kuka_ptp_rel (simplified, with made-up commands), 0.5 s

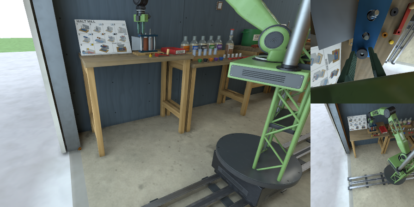R joints -8 45 78 0 57 88, 985 124 965, 0 1 -100, -99 -16 0, 33. Torso joints 583. Base. Camera -192 1126 1018, 65 -65 -40, -70 -71 1

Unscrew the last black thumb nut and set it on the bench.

PTP_REL {A1 -0.03, A2 -0.06, A3 0.13, A4 -0.32, A5 -0.17, A6 43.45}
